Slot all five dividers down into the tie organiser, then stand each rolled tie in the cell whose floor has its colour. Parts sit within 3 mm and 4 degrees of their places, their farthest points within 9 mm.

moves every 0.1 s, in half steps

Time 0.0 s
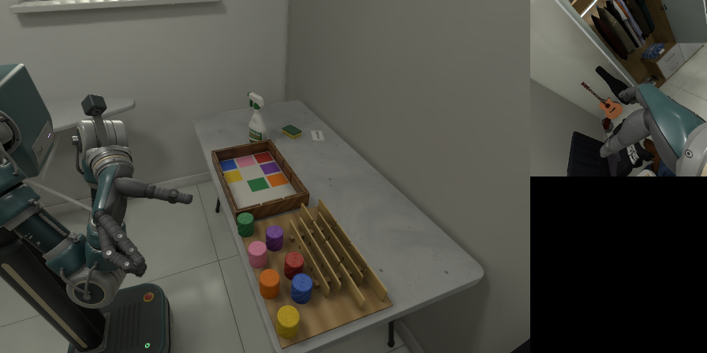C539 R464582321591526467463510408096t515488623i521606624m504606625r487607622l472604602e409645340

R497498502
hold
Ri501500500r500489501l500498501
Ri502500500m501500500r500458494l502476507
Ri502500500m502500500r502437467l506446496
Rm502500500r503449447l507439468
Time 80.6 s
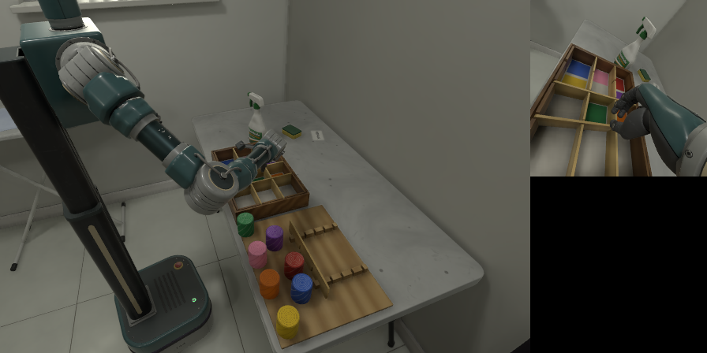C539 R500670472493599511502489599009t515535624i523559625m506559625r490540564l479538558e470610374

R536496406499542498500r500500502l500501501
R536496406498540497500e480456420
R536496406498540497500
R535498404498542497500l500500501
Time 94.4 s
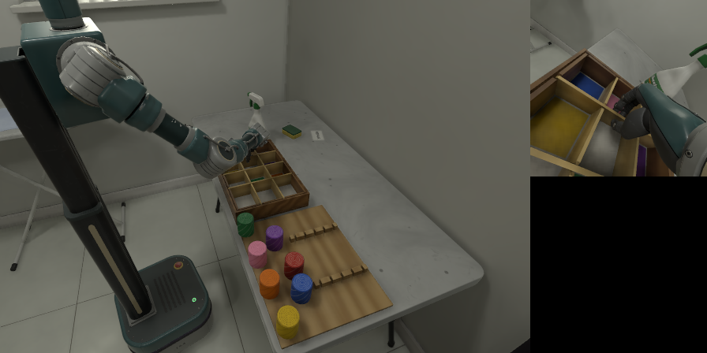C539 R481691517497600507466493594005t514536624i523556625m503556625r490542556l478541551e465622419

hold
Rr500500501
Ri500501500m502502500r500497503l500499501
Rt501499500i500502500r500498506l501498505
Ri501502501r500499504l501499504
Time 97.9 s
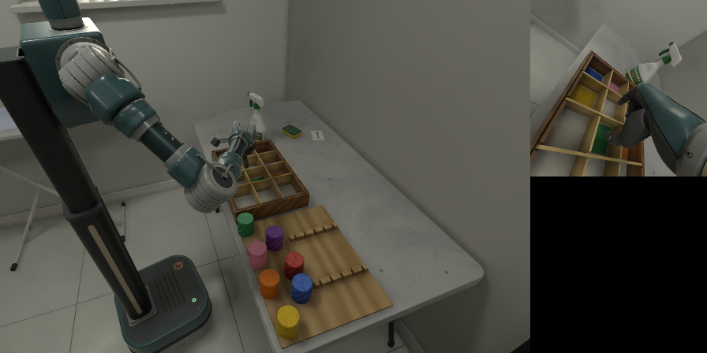C539 R482671485514599508483495598039t516511625i515586626m506544573r490540565l479539559e467615378

R497500382499520482500i500503499
R498502384499520482500
R498502384497522483500
R500502383498522485500
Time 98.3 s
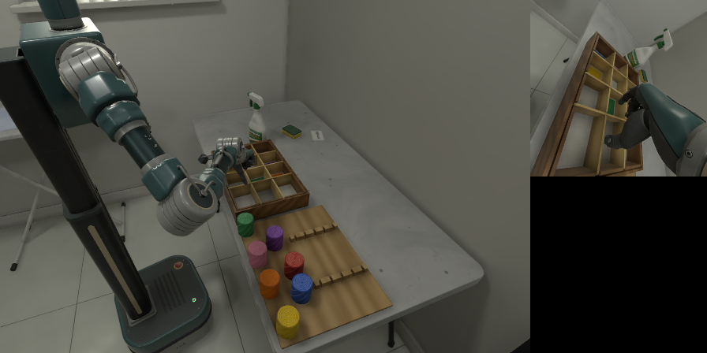C539 R482671461527596504497496600046t515505624i515589625m506544574r490540566l479539559e459608356

R500504383497522483500
R500506383497520483500
R498508391497520483500
R499512397496518484500
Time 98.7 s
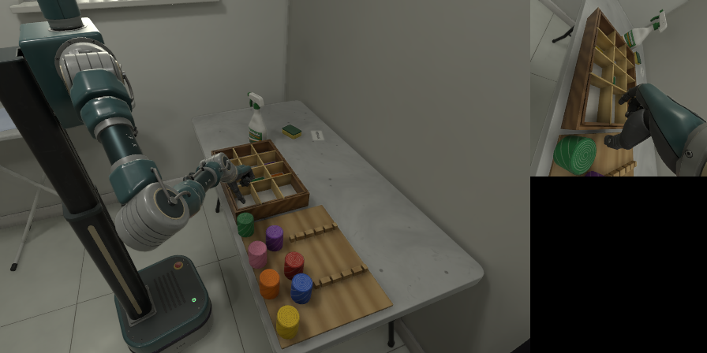C539 R483672437537593499512497599046t515505624i515589625m506544574r490540566l479539559e449596339

R499522413497516486500
R499530429497512490500
R499532457499508494500
R499528482498504497500
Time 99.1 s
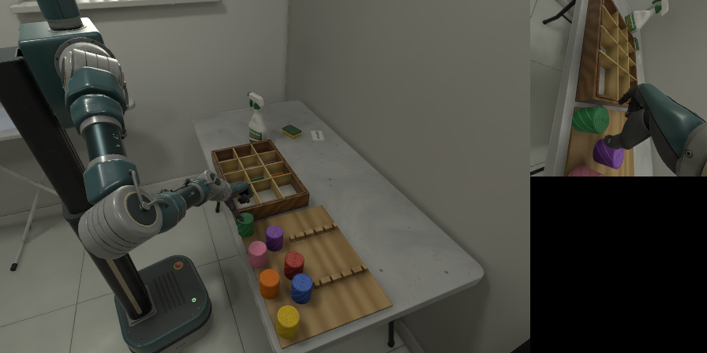C539 R484677423543590494520497598046t515505624i515589625m506544574r490540566l479539559e441592333

R498518497
hold
hold
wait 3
R499500503
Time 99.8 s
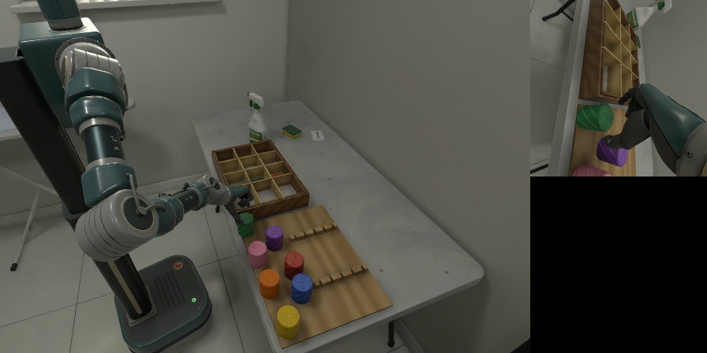C539 R484679422544590493520497598046t515505624i515589625m506544574r490540566l479539559e439594333

hold
R501500502
hold
hold
hold
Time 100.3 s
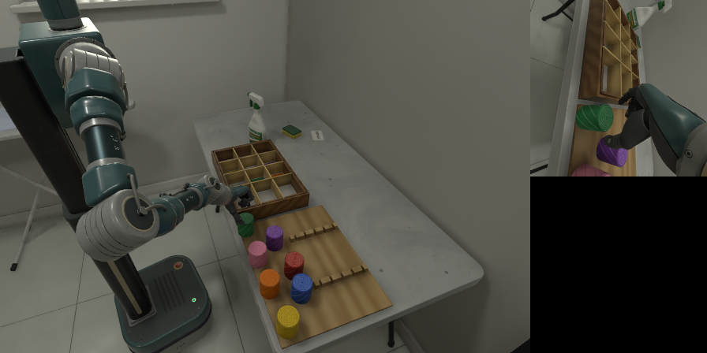C539 R484679422544590493521497598046t515505624i515589625m506544574r490540566l479539559e440594333

R496506500
R494514501
R492522502
R495526503
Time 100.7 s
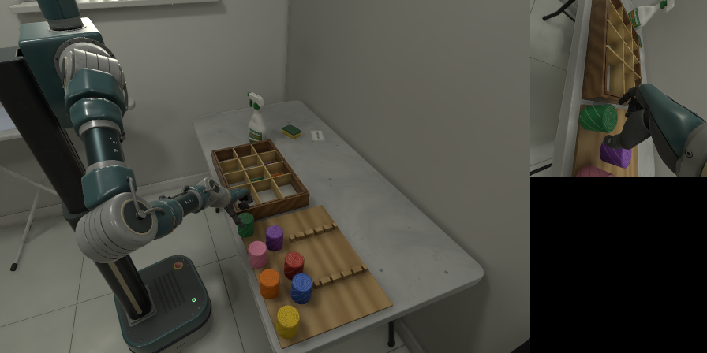C539 R483682422544590493521497598046t515505624i515589625m506544574r490540566l479539559e438596334

R496530500498500501500
R497532502
R498528501
R498522501
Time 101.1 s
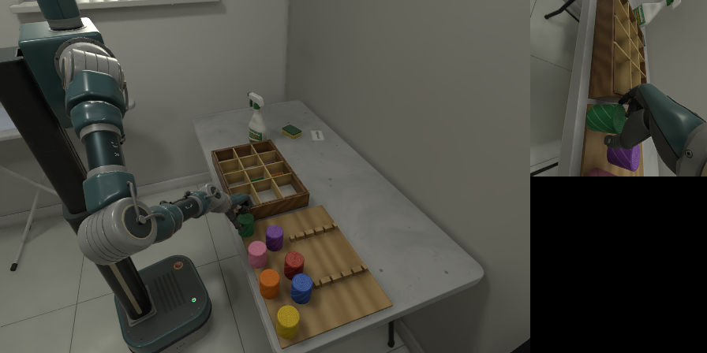C539 R483688422544590493521498598045t515505624i515587625m506544574r490540566l479539559e436601336

hold
R495506503
hold
Ri502503500
Ri502504500
Rt500505500i501496500
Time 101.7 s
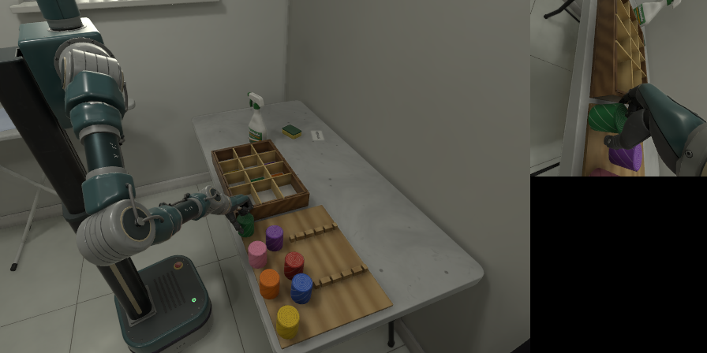C539 R483689422544590493521497598045t515505624i514587625m506544574r490540566l479539559e435602336

R497504502t500511500i501490500
Rt500511500
R498504501t501502500i502498500m500500499r500500499l500500499
Rt501502500i501498500m500500498r500500498
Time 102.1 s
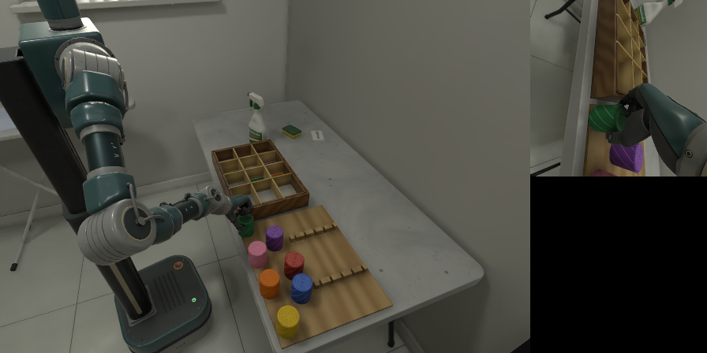C539 R483689422543590493521498598032t515514625i515578625m506544574r490540566l479539559e436602336

Ri501498500m500500497r500500497l500500498
Rt500503500
Rt500503500i500497500
Rt500504500m500500499
Ri500497500l500501499
Rr500501499
Rt500503500i500496500
Ri500497500
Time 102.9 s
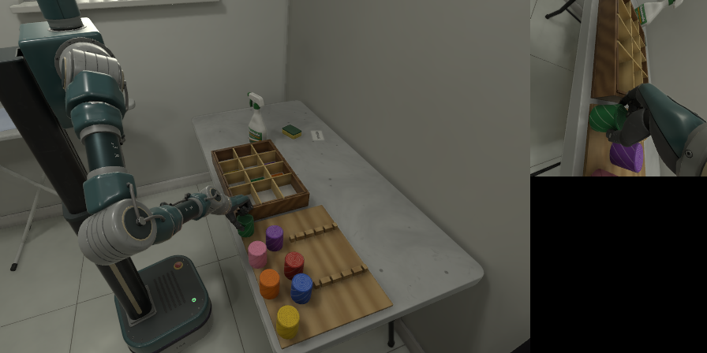C539 R483690422543590493521498598028t515516625i515575626m506544570r490541562l478540556e436602336

Rr500500501
R498496501m500500501l501499501
R498488501
R498472501m500500502r500500501
R499452503l500500501
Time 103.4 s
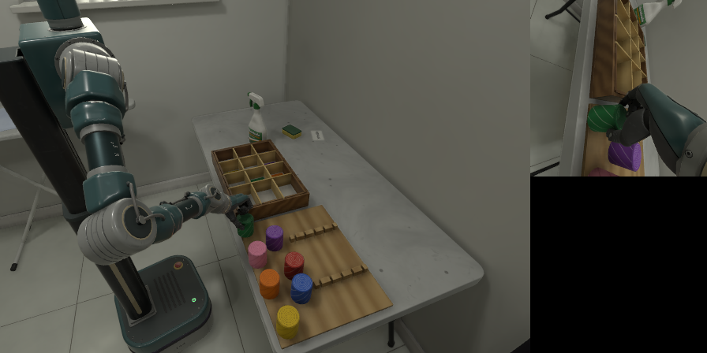C539 R483688422543590492521498598028t515517625i515575626m506544571r490541563l479539557e437600336

R499432503
R499418503r500500501
R498424501m500500501
R499444503
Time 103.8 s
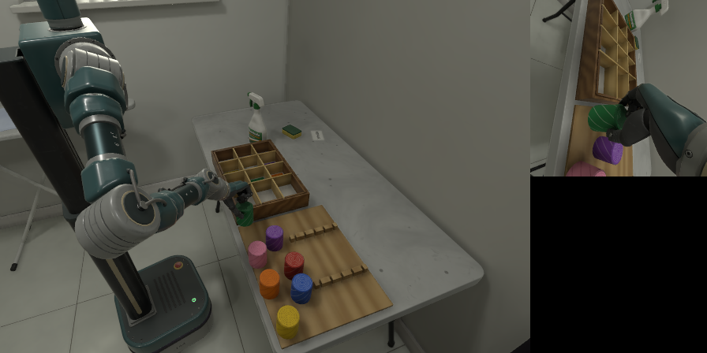C539 R483673422543590493521498598027t515517625i515575626m506543572r490541564l479539558e442589332

R499468503
hold
hold
hold
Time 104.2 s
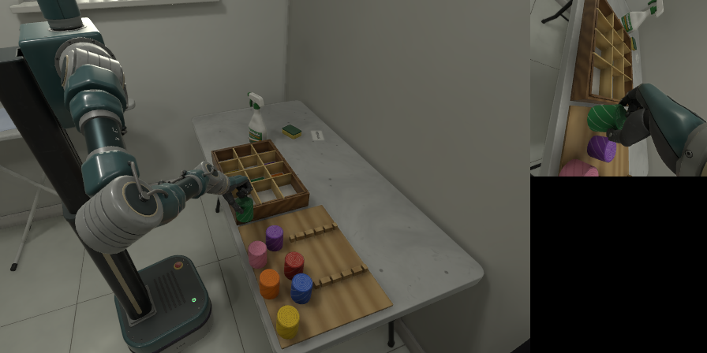C539 R483669422543590493521498598027t515517625i515575626m506543573r490541565l479539558e444586331

Rl500500501
hold
hold
hold
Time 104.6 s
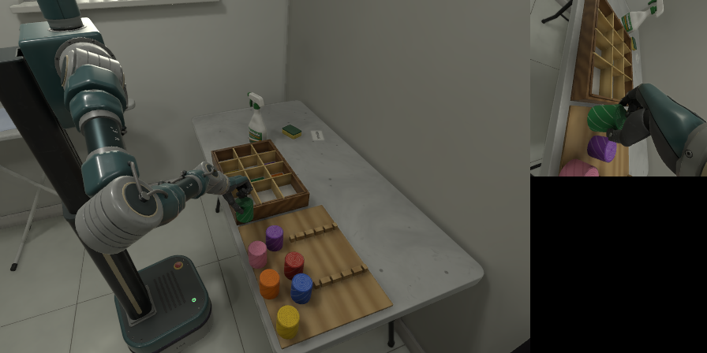C539 R483669422543590493521498598027t515517625i515575626m506543573r490541565l478539559e444586332

hold
hold
hold
hold
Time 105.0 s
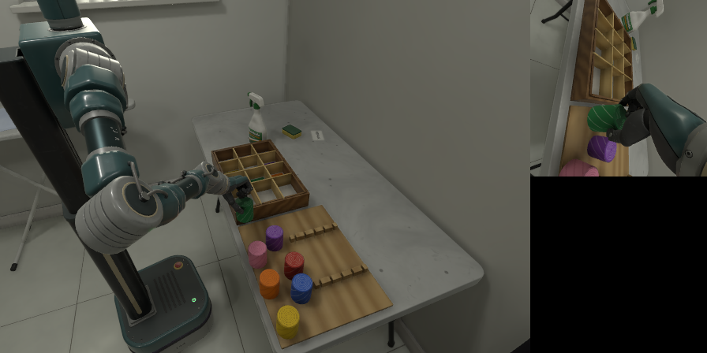C539 R483669422543590493521498598027t515517625i515575626m506543573r490541565l478539559e444586332

R498494504
R498488508
R501478522502502499500
R505474541502504499500
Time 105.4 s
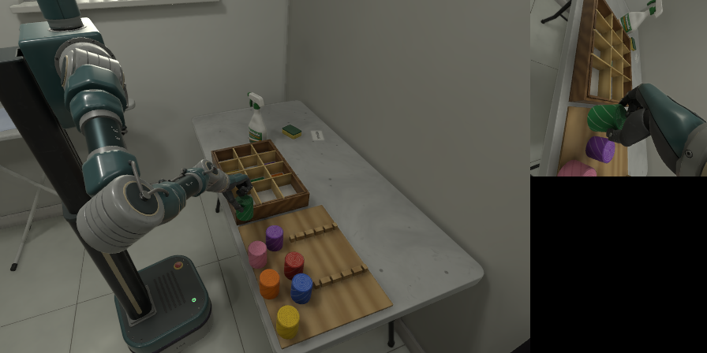C539 R483667424543590493521498598027t515517625i515575626m506543573r490541565l478539559e444586332

R511476568500506500500
R515480591499508498500
R516486608500508500500
R515492616500508500500
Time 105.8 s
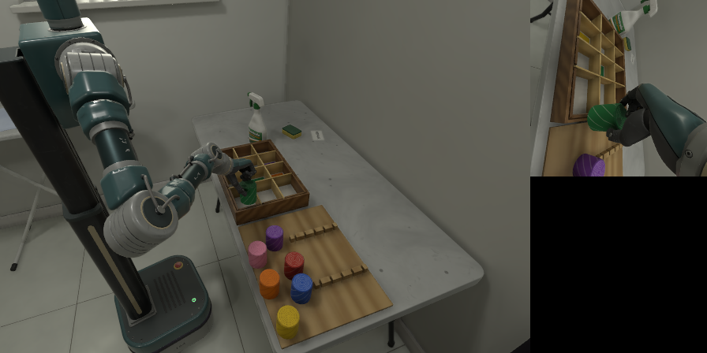C539 R486663440543590491526498597027t515517625i515575626m506543573r490541565l478539559e446603342

R515498620500508500500
R515498620500508500500
R516500617502508499500
R516502613502508499500
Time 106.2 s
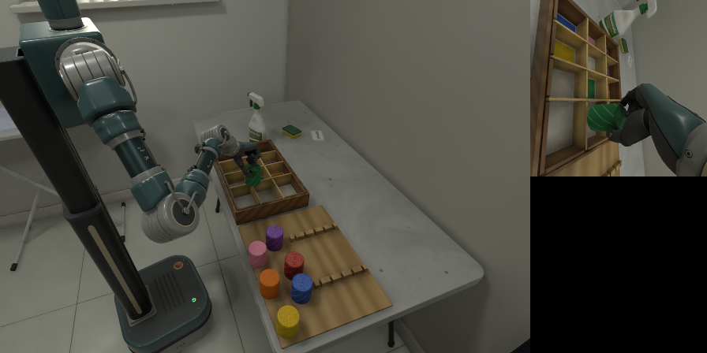C539 R489663461542590488531498595027t515517625i515575626m506543573r490541565l478539559e448623365

R512508606502508499500
R510512595500508500500
R508520571499506498500
R505522550501504497500
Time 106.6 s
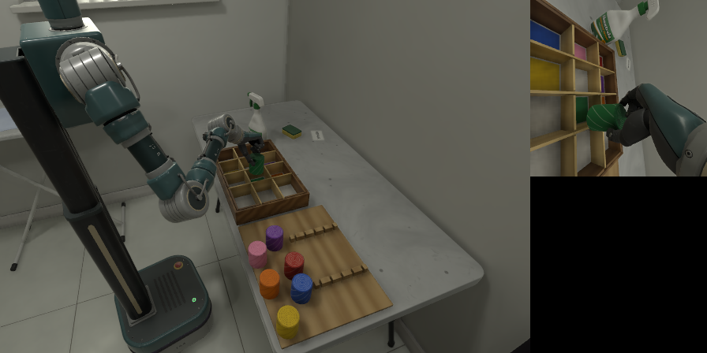C539 R493665483542590486536498593027t515517625i515575626m506543573r490541565l478539559e449632386

R502522524502502499500
R500514512
R498508501
R497502502
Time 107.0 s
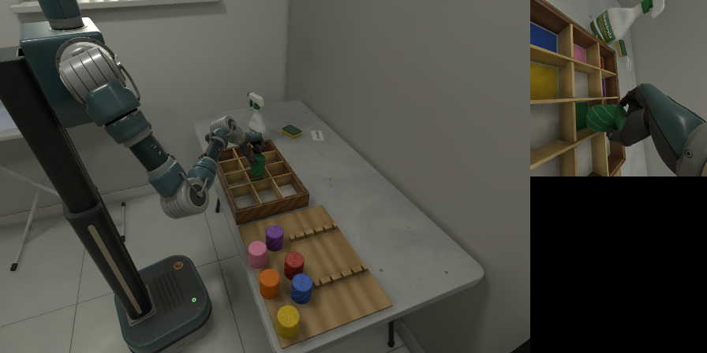C539 R493669486542590486537497593027t515517625i515575626m506543573r490541565l478539559e448633390

hold
hold
hold
hold
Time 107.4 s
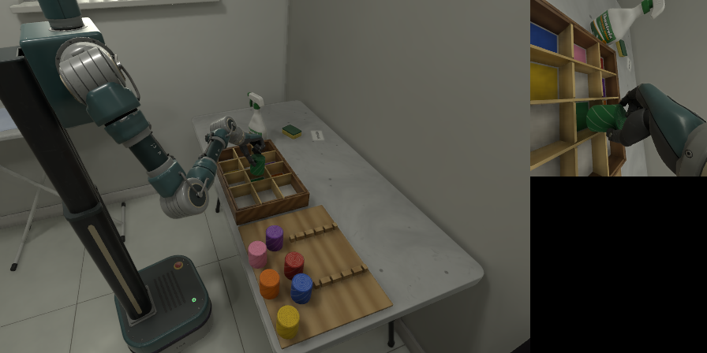C539 R493669486542590486537497593027t515517625i515575626m506543573r490541565l478539559e448633390

hold
R496498500
hold
hold
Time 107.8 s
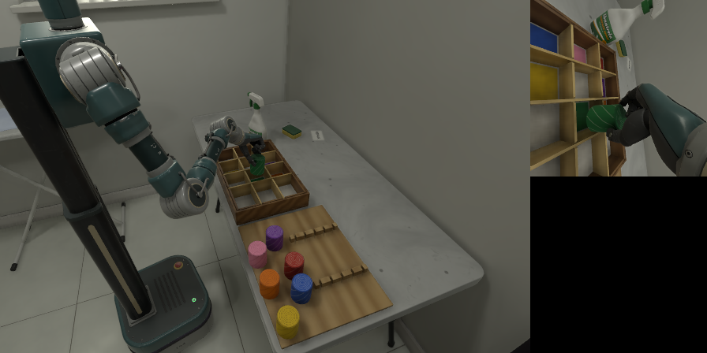C539 R493669486542590486537497593027t515517625i515575626m506543573r490541565l478539559e448633390

hold
R498510501
R499524503
R498544504
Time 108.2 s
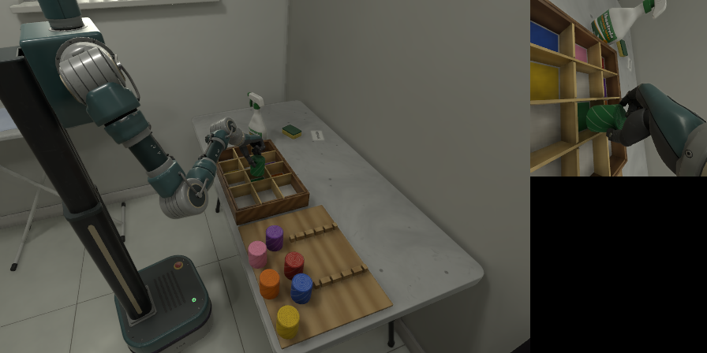C539 R493671486542590486537497593027t515517625i515575626m506543573r490541565l478539559e447633390

R498554504e493504504
R498562501
R500558500
R497546499
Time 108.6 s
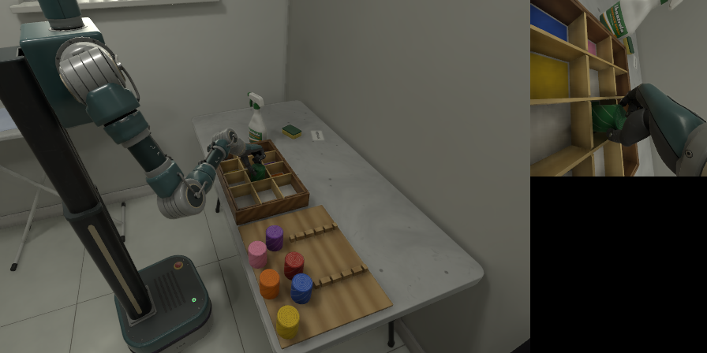C539 R494683486542590486537497593027t515517625i515575626m506543573r490541565l478539559e445634391

R496528500
R497514502
R498504501
hold
